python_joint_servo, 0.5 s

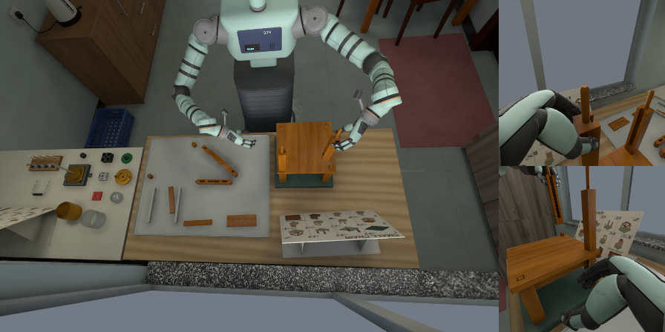R joints 40 40 -31 98 108 -68 39, 466 -56 989, -40 63 -66, 84 54 0, 44, tips 13 11 104, 18 68 105, 4 68 105. L joints 56 60 -17 78 121 -81 50, 592 268 1176, -6 -72 -69, -99 12 -3, 22, tips 12 -20 104, 16 -54 105, 4 -55 106. Torso joints 293. Base. Camera 1016 74 2007, -37 -12 -92, -2 99 -12
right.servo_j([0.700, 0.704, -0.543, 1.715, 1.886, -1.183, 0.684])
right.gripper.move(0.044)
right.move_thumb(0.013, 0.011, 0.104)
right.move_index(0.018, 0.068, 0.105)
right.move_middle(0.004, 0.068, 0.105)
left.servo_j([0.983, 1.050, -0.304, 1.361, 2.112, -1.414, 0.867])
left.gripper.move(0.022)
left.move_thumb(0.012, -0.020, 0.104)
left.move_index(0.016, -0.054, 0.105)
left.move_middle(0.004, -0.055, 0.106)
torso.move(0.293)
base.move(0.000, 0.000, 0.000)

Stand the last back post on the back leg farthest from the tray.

right.servo_j([0.700, 0.705, -0.543, 1.716, 1.886, -1.183, 0.684])
left.servo_j([0.947, 1.041, -0.318, 1.294, 2.026, -1.356, 0.849])
left.gripper.move(0.007)
left.move_thumb(0.015, -0.052, 0.091)
left.move_index(0.017, -0.035, 0.097)
left.move_middle(0.004, -0.043, 0.101)
